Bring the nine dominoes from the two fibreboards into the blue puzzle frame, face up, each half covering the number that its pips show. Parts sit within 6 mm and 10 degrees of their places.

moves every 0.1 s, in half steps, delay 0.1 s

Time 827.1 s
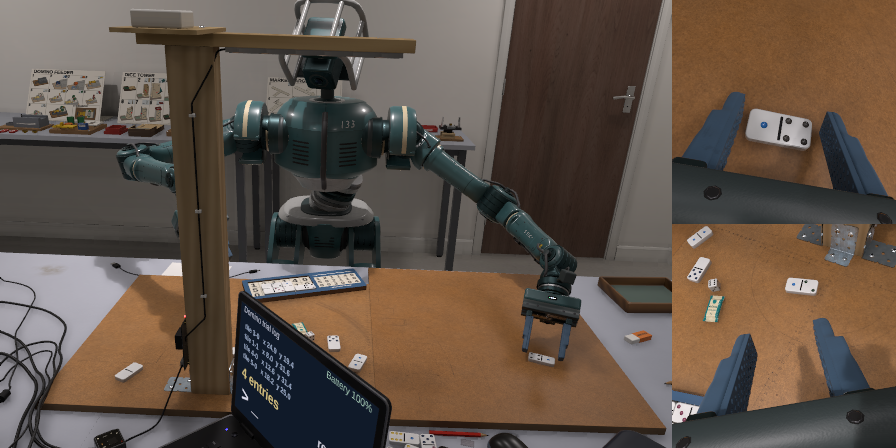C521 R435623513546564438420500440044e363595605 L607655483471561426407500537058e607613596

hold
hold
L500500500500500500488
hold
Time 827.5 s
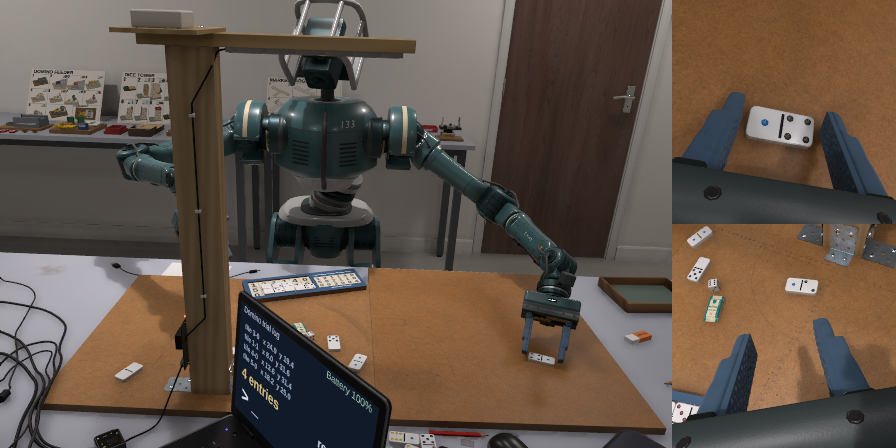C521 R435623513546564438420500440044e363595605 L607656483470560426407500538054e606614596

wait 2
L500498500
L500484500
L500470500
L500474500
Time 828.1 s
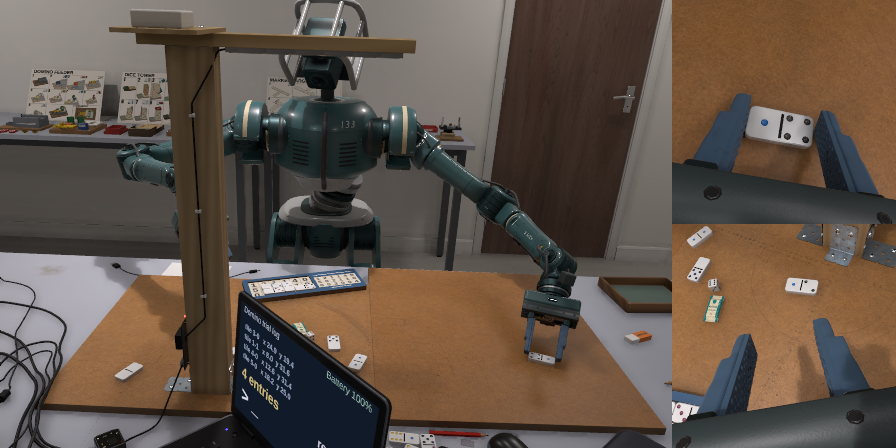C521 R435623513546564438420500440044e363595605 L607655483470560426407500538050e607613596

hold
hold
hold
L484488511
